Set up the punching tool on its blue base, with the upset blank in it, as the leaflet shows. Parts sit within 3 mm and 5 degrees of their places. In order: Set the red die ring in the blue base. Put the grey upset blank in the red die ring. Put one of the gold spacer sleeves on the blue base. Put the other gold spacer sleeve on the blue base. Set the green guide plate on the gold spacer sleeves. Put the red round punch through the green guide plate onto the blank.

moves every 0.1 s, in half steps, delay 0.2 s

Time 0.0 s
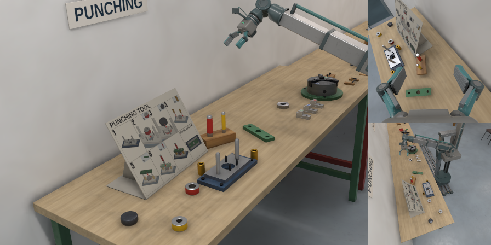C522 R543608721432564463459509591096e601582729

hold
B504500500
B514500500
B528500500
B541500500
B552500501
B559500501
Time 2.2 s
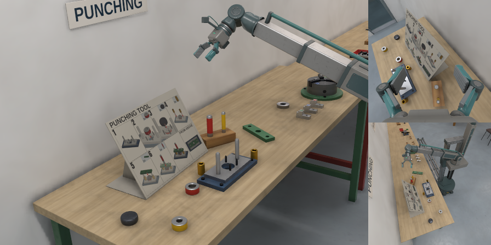C522 R509608674433564463459509591096e566582682

R492552437501500496500
R490568419505500493500
R488578409507500489500
R488580405509500489500
R488582403510500487500
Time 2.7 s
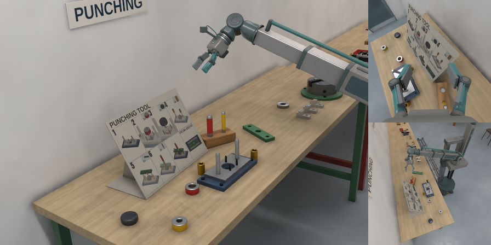C522 R507620660435567464459509591070e564590669

R488584403512498484500
R488582403512498482500
R488582405512500482500
R490582405512500482500
R489582403512500484500
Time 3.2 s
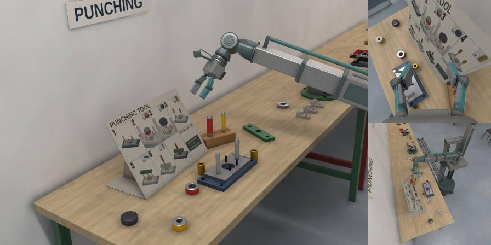C522 R504638639444577470459506591070e558602647

R489584403510500485500
R488582405510500485500
R488584405510500483500
R488582405512500482500
R488584405512500482500
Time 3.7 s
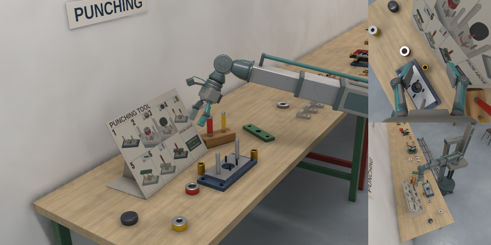C522 R501657617454586476460504592070e551614625

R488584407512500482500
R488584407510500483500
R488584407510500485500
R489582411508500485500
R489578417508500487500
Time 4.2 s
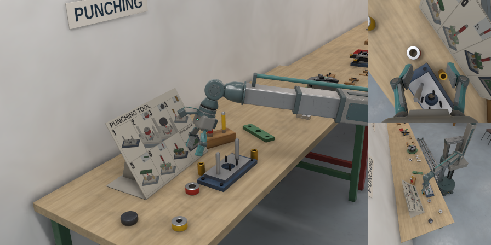C522 R497676596466593484461501592070e541627603

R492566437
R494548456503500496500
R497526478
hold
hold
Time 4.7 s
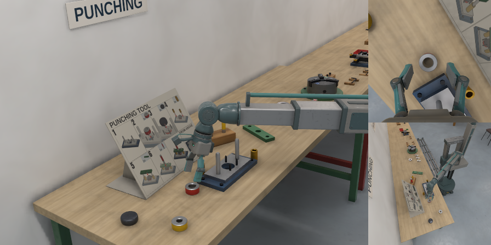C522 R496690582472595488461500592070e536637589

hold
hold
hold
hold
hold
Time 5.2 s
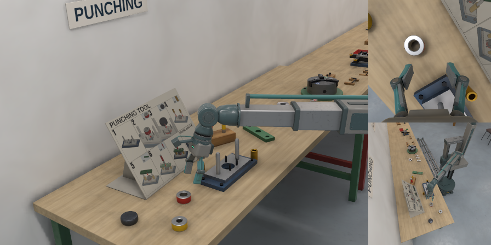C522 R495690582472595488461500592070e536637589

R490500485500504500500
R482500466500508500500
R471502447500510500500
R466506438500512500500
R466518440500510500500
R470532451500508500500
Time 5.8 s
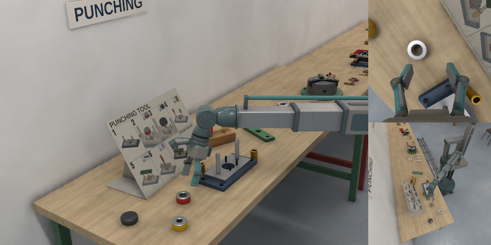C522 R492690576472595489465500594070e532638581

R480540470
R488538487
R496524497500502500500
hold
hold
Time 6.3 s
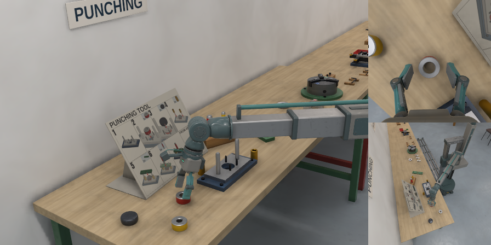C522 R487697568471595491469500595070e528644575

R500500500
hold
R500500500500500500460
R500500500500500500460
R500500500500500500460
hold
R500500500500500500460
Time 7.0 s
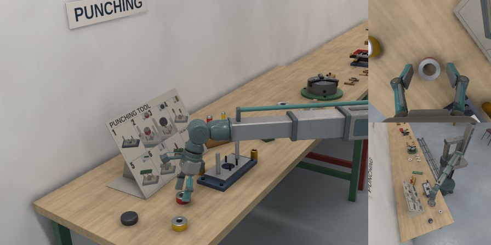C522 R486698568471595491470500595063e528644575

R500500500500500500460
R500498500500500500490
R502480504500500500490
R509458511500498500490
R526430529500496500500
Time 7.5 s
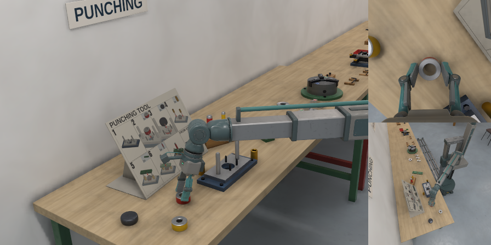C522 R486697568471595491470500595050e528644575

R544416547500490500500
R557408563500484500500
R565410570500476500500
R568414574500472500500
R570418576500468500500
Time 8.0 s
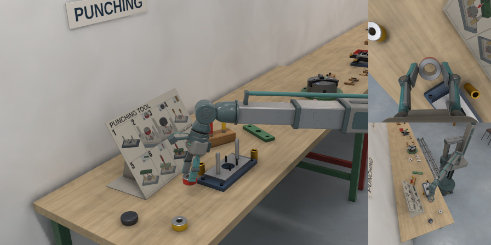C522 R496680578472595488461500592050e537628585

R573426579500468500500
R577434583500468500500
R582446586500470500500
R582464590500470500500
R580498589500468500500
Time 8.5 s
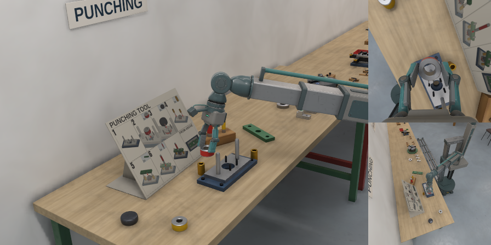C522 R513664596476595482440500580050e551615604

R573534581500468500500
R556572561500470500500
R537592540502474500500
R519586520502480498500
R509566507502488498500
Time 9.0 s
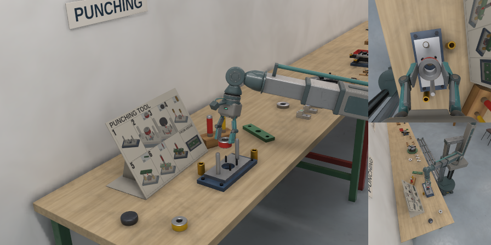C522 R528672612480595476423500564050e563623620

R502536502500494500500
hold
hold
hold
R502512500
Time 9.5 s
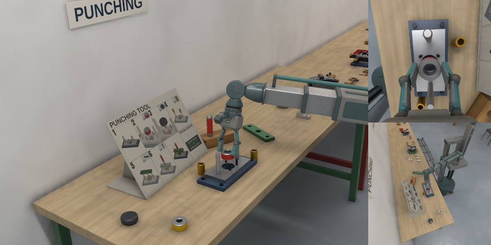C522 R529681613482595476419500559050e563630621

R502528498
R502542498
R500542498
R500536500
R502528500
R502524500
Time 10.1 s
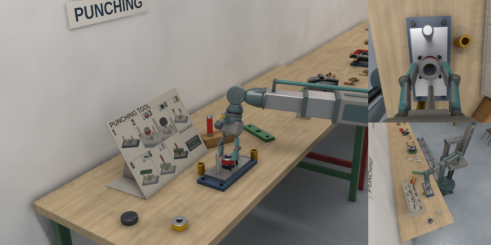C522 R529689612482595476419500559050e564637621

R500520500
R500516500
hold
hold
hold
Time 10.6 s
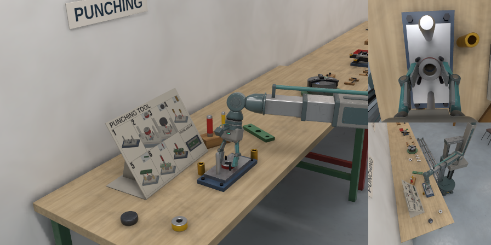C522 R529694612482595476419500559050e564641621

R500500500500500498527
hold
hold
hold
hold
hold
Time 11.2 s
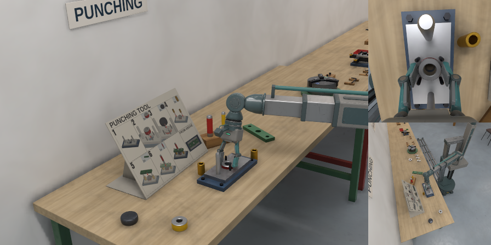C522 R529694612483595475419501559060e563641621

hold
hold
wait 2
R498478498
R491456491
R468442470500502502500
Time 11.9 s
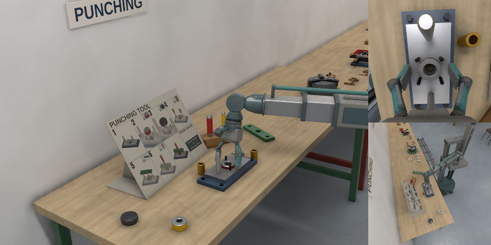C522 R529693612483595475419501559077e563640621

R445444447498504502500
R422452425496506502500
R408460415495510505500
R402470412493512505500
R402476410491514507500
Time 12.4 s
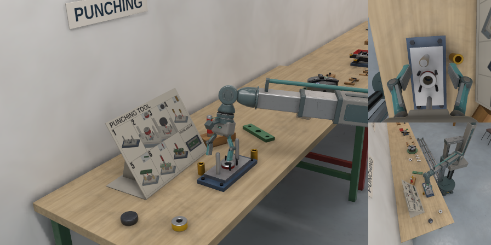C522 R516681601480595475422500562077e552631611

R402484410491516507500
R402488410491516509500
R399494408493516509500
R397498408493514509500
R398504410493514509500
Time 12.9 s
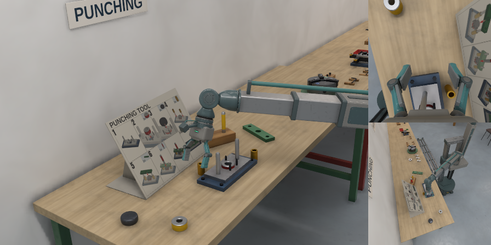C522 R494678581472592472429500571077e534628596

R398508412491516509500
R398512412491516509500
R398518414491516509500
R398528416493514509500
R401536418493514509500
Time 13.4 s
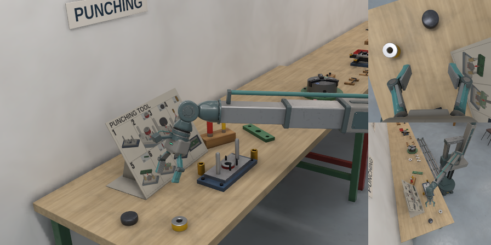C522 R470680561463588471438500579077e516632579

R403544424493514509500
R413550433495514509500
R431548448497510506500
R451538466
R476522483498502502500
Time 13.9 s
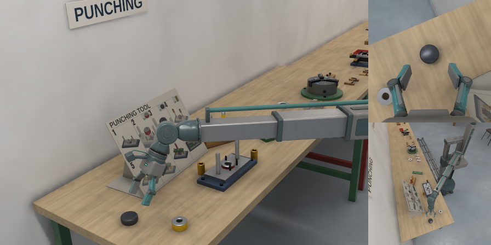C522 R449689545455584472447500585077e500642564

R491510493
hold
hold
hold
hold
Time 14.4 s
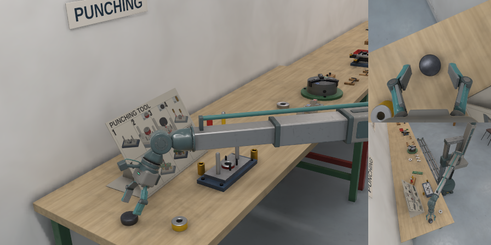C522 R446692543454584471448500585077e497645562

hold
R500500502
hold
R500498502
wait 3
R496520497
R491538495
R487550494
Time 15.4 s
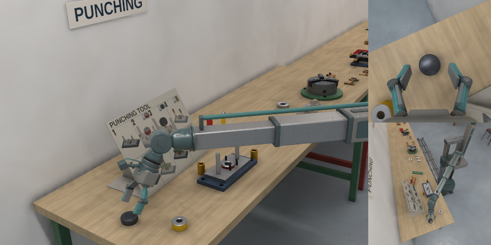C522 R446692543454584471448500585077e497645563

R489546493
R493530495
hold
R500504500
hold
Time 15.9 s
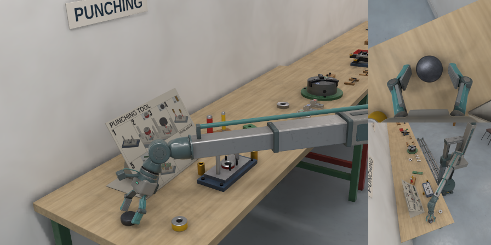C522 R444701542454584471448500585077e495653561

hold
hold
R500500500500500500460
R500500500500500500460
R500500500500500500460
R500500500500500500460
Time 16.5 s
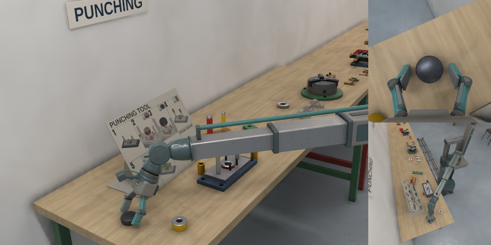C522 R444701542454584471448500585069e495653561

R500500500500500500460
R498500500500500500490
R500498502500500500490
R509484507500500500490
R524466517
R551446534
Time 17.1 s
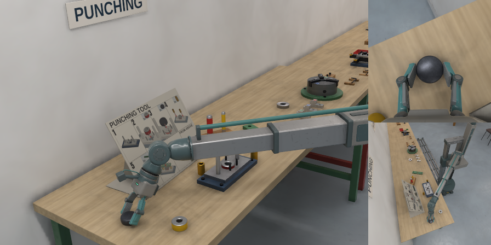C522 R444701542454584471448500585056e496653562

R577434551500498500500
R593434565500496500500
R598436570500494500500
R598436572500492500500
R598440574500492500500
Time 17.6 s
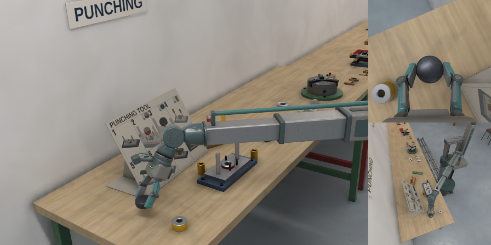C522 R460688553454584471446500584056e511641572

R599440576500492500500
R597444580500492500500
R595446581500492500500
R595450583500490500500
R598454584500490500500
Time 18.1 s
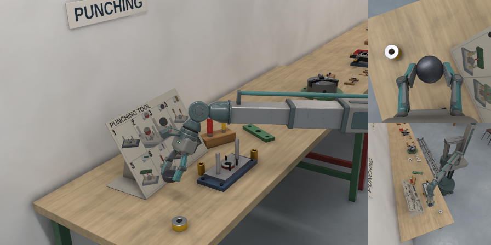C522 R483676570456584468441500581056e532630588

R598456586500492500500
R596462588500492500500
R596466590500492500500
R597476592500492500500
R597486592500492500500
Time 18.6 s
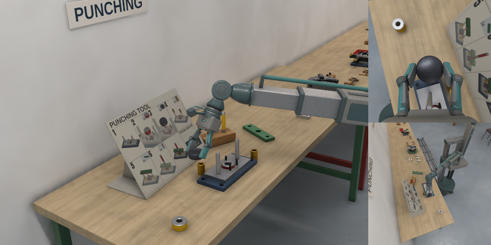C522 R505667589458584465435500576056e553623606

R595506593500492500500
R588526589500492500500
R574558577500492500500
R556578559500492500500
R535578536
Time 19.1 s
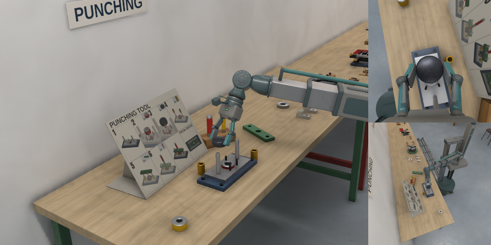C522 R525670609460584462431500572056e572626624

R516562518
R507536505
R502514502
hold
R500496502500498500500
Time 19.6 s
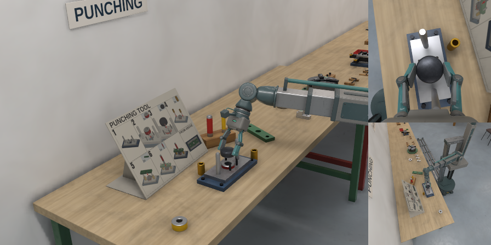C522 R530683613462584461429500570056e576637628

hold
hold
R500512498
R499526496
R499534496
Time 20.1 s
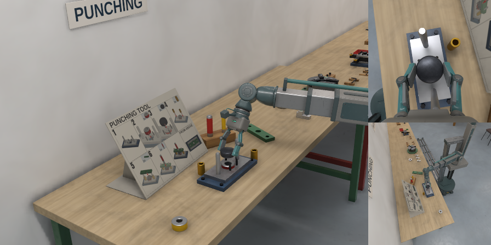C522 R530683614462584461428500570056e575637628

R502528500
R502524500
R502520502
R500512500
hold
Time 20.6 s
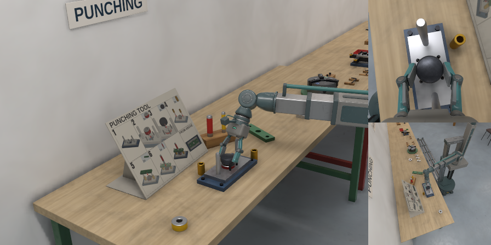C522 R530690613462584461428500570056e575643628

hold
R500500500500500500513
hold
hold
hold
hold
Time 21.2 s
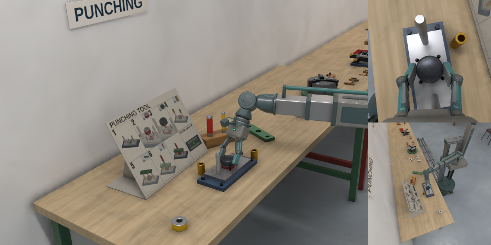C522 R530691613462584461428500570062e575644628

hold
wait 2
R502482500
R504460503
R518436518
R535422536
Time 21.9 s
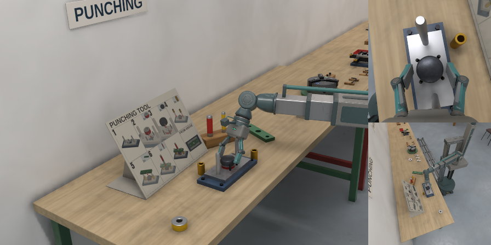C522 R530688613462584461428500570069e575642628

R551420552498500502500
R562426561496498502500
R573446569495498505500
R580468574495496505500
R582504572
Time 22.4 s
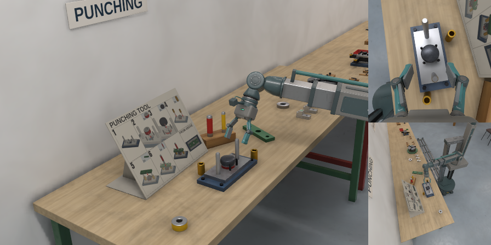C522 R541672624461583459428500569069e586629638

R577536567496498502500
R568564556496498502500
R554574543496498502500
R536568528498498502500
R518552512498498502500
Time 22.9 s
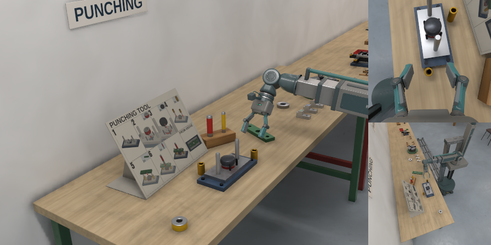C522 R558679638459580456427500568069e602636650

R506530503
hold
hold
hold
R498514496500500500479
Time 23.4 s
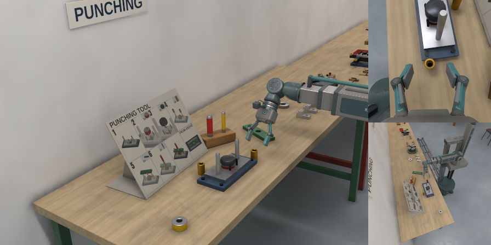C522 R560686640459579455426500567069e605643652

R493528493
R491542489
R490546487
R491542489
R493534491
R496520497
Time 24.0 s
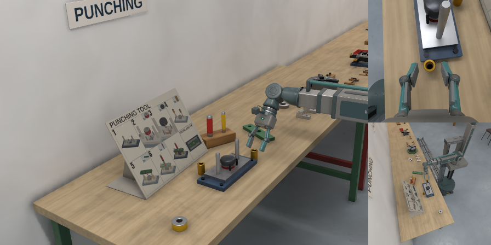C522 R559693638459579455426500567048e603649650

R498510498
R500502500
hold
hold
R500500500500500500460
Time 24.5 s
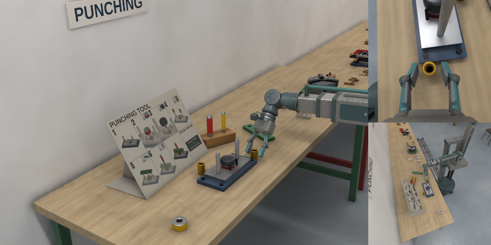C522 R558697637459579455426500567048e603651650

R500500500500500500460
R500500500500500500460
R500500500500500500460
R500500500500500500470
hold
R500488500
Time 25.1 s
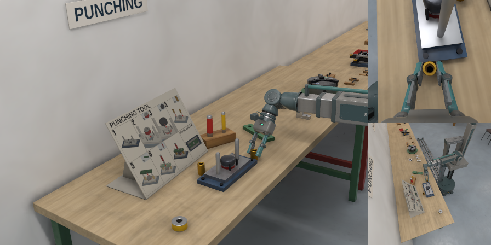C522 R558697637459579455426500567027e603651650

R500466500
R495436493500504500500
R488408483500510500500
R478392471500518500500
R468388456500528500500
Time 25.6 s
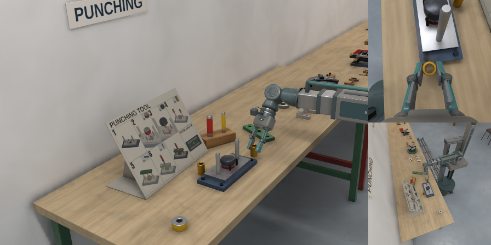C522 R557688636458579456428500569027e602643648

R458394441500536500500
R448406428498538500500
R439418421498540502500
R431432416498538502500
R424448411500540502500
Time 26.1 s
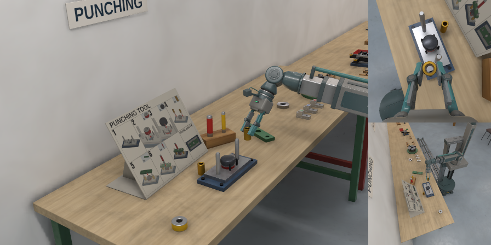C522 R547665623449580468448500585027e599625632

R418466410500540502500
R412490414498538502500
R412514425498536502500
R424532443498530500500
R443538465500520500500
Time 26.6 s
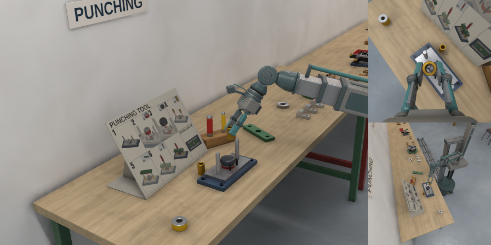C522 R528659604441579485475500597027e586620609

R468530484500512500500
R485518496
hold
hold
hold
